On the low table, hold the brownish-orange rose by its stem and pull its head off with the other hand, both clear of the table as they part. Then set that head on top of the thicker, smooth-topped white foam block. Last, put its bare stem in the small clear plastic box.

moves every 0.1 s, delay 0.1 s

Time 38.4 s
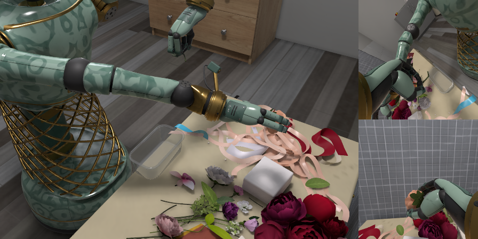C541 R552612380580555525549465420040t513514604i518568605m504565605e451588392 L504597423500600500561500579000t515467590i516457592m506463554e475538466

R496521500e500524501 L499522500e502522498
R496518501e500520500 L498518500e502521499
R496518501e500520500 L498518500e502521499
R496518500e500520499 L499518500e502522498
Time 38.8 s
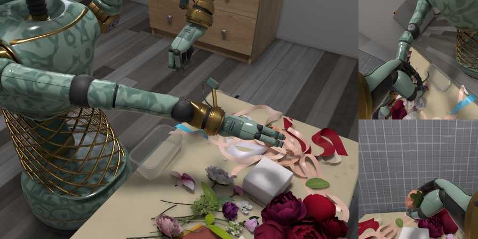C541 R552621380580555525549465420040t513514604i518568605m504565605e451599393 L503606423500600500561500580000t515467590i516457592m506463554e475547466

R497519500e500521499 L499520500e503522498
R497519500e500522500 L499521500e503522499
R497519501e500520499 L499519500e502522499
R497520500e500521499 L499520500e502522498
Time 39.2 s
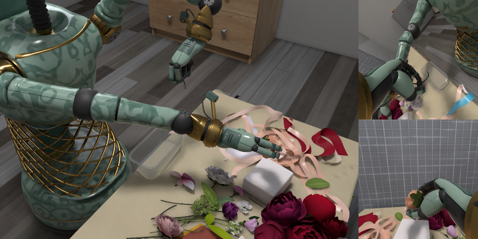C541 R552629380580554525549465420040t513514604i518568605m504565605e451607393 L504614423500600500561500580000t515467590i516457592m506463554e475556466

R497520500e500522500 L499520500e502522498
R497520501e500522500 L499520500e502522499
R497519500e500521499 L499520500e502522499
R497519500e500520499 L498520500e502522499
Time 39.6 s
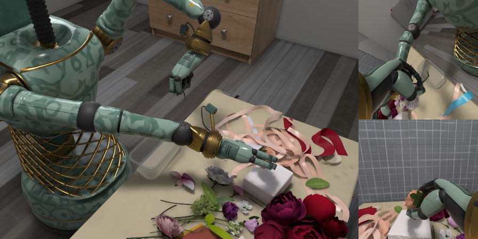C541 R552639381580555525549465420040t513514604i518568605m504565605e451617393 L504624423500600500561500580000t515467590i516457592m506463554e475565465

R497519500e500520499 L498520500e502522499
R497517500e500519498 L499517500e502522499
R497513500e500514496 L499513500e501520499
R497507500e500508497 L499507500e501513499
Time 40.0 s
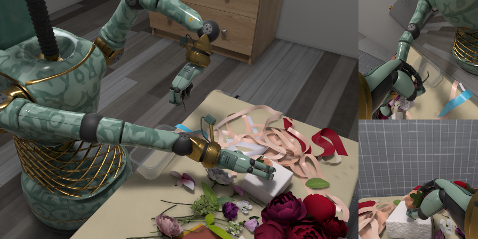C541 R552647381580555525549465420040t513514604i518568605m504565605e451625393 L503632423500600500561500579000t515467590i516457592m506463554e475574466

hold
hold
hold
hold
hold
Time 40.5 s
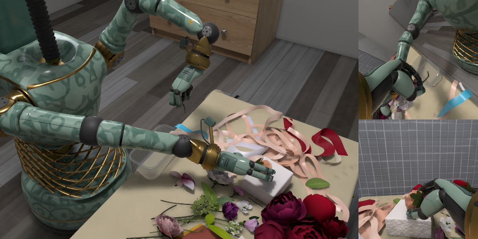C541 R552648380580555525549465420040t513514604i518568605m504565605e451627392 L503633423500600500561500579000t515467590i516457592m506463554e475577466

Rt500504500i499498500m500499500
Rt500501500i500499500m500499500
Rt500499500i500501500m500501500
Rt500498500i500503500m500503500
Rt500497500i500504500m500505500
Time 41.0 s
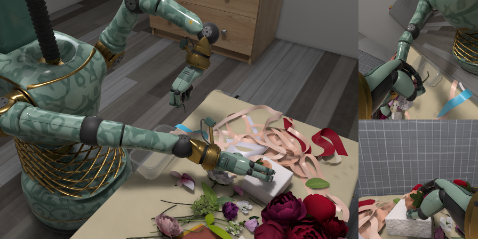C541 R552648380580555525549465420041t513513605i517569605m504565605e451627392 L503633423500600500561500580000t515467590i516457592m506463554e475577466

Rt500492500i500508500m500508500
Rt500490500i500509500m500510500
Ri500504500
hold
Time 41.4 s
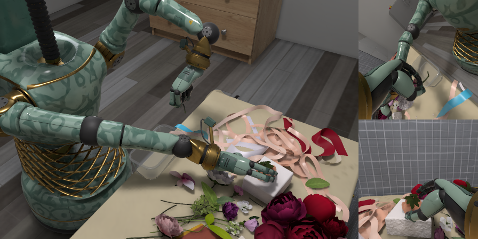C541 R552648380580555525549465420057t513506605i518577606m504573605e451627392 L503633423500600500561500580000t515467590i516457592m506463554e475577466

hold
hold
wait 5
R495495501
R489487498
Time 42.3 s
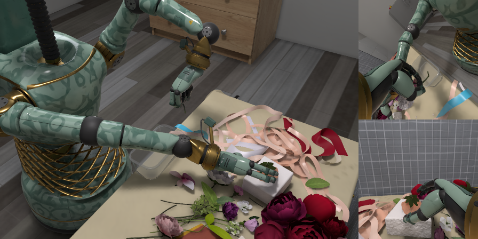C541 R552648380580555525549465420063t513501605i518578605m504578605e451627392 L503633423500600500561500580000t515467590i516457592m506463554e475577466

R484479495e491462478
R481476494
R477477491499499501500
R473479489497498502500
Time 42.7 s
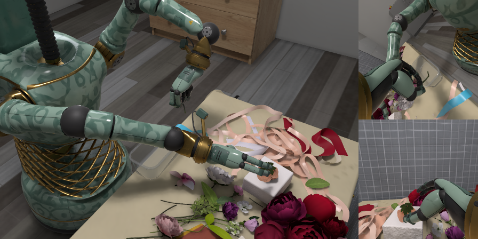C541 R545639378580554525549465420063t513501605i518578605m504578605e447612383 L503633423500600500561500579000t515467590i516457592m506463554e475577466

R468481485496498503500
R462483481494498504500
R459485478493497505500 L495502496
R458485477493497506500 L488506488
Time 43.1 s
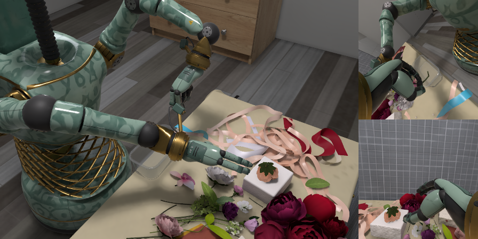C541 R533632372578559523552461424064t513501605i518578605m504578605e435597373 L503633423500600500561500579000t515467590i516457592m506463554e475577466

R461486478494497505500 L480511479
R466489481494497504500 L474515472500500499500
R473492485495498504500 L475519472t501498499i501504496
R481494489497499503500 L482523480
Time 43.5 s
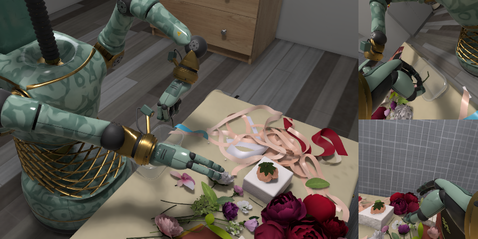C541 R514625362572566520558458430064t513501605i518578605m504578605e419588366 L494639413500600501561499579000t515467590i516457592m506463554e471576460

R489496494498499502500 L489527489
L495529495e511509494
L498529498
L499528500
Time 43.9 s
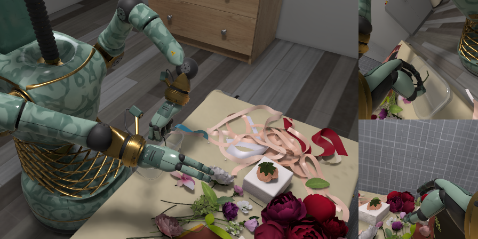C541 R510624360571568519560457432064t513501605i518578605m504578605e414585365 L490651408500600500561499579000t515468590i517458590m506463554e471579455

L499525501t500496498i499502500
L499519501
L500515500
L500513500
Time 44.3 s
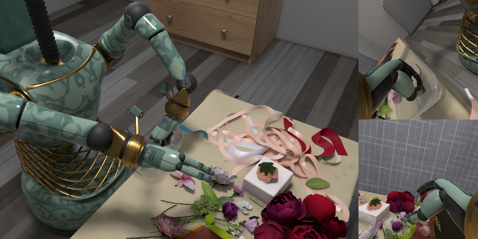C541 R510624360571568519560457432064t513501605i518578605m504578605e414585365 L490660408500600500561500579000t515467590i516458590m506463554e475583453

L499509501
L499504501
Lt500498499i500501500
Lm500500501
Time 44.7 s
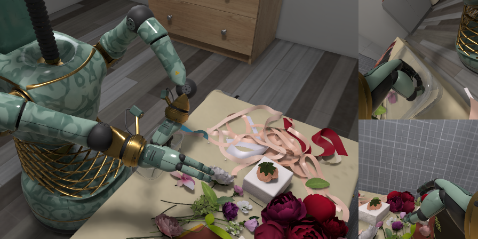C541 R510624360571568519560457432064t513501605i518578605m504578605e414585365 L490664407500600500561500580000t515467590i516458591m506463554e477585452

Lm500500502
hold
L500500501m500500502
hold
L500500501
L500500501
hold
L500500501t500499499
L500498501
L500488501t500501500i500498500m500500501
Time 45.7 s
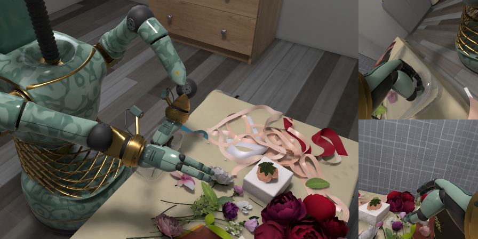C541 R510624360571568519560457432064t513501605i518578605m504578605e414585365 L490664408500600500561500580000t515467590i516458591m506463557e477585452

L500476501t500506501i499491501m500501503
L499467501t500510501i498487500m500500504e490489507
L500463501t500510501i498488500m500500504
L504461507i499493500m500500503
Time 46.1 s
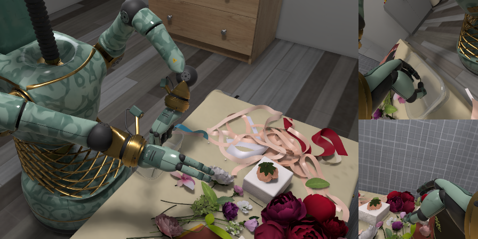C541 R510624360571568519560457432064t513501605i518578605m504578605e414585365 L490653408501600500561500580005t514474591i515448591m506463560e473581455

L508461514t500503499
L511464519
L513469521
L511477517
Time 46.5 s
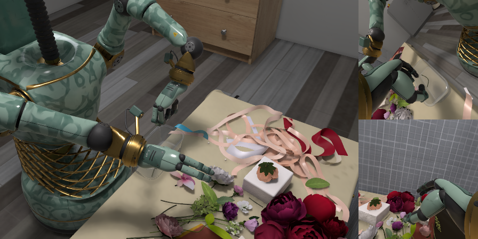C541 R510624360571568519560457432064t513501605i518578605m504578605e414585365 L494636414501600500561500580012t514478590i514443591m506464562e469576460

L507485511
L503492506
hold
L500500501
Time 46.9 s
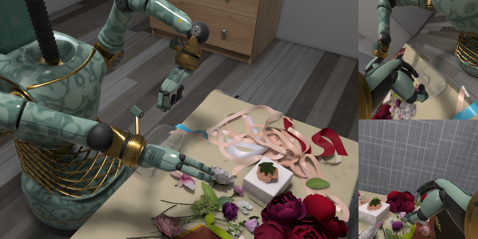C541 R510624360571568519560457432064t513501605i518578605m504578605e414585365 L497631418500600500561500580012t514478590i514443591m506464562e469575463

hold
hold
hold
hold
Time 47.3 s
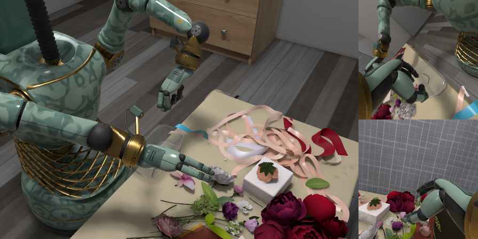C541 R510624360571568519560457432064t513501605i518578605m504578605e414585365 L497631418500600500561500580012t514478590i514443591m506464562e469575463

hold
hold
hold
hold
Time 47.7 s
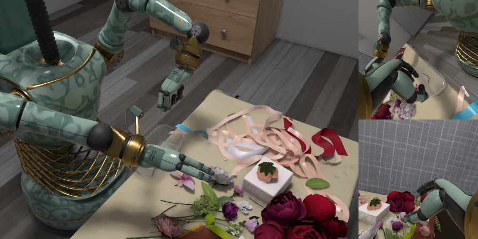C541 R510624360571568519560457432064t513501605i518578605m504578605e414585365 L497631418500600500561500580012t514478590i514443591m506464562e469575463

done
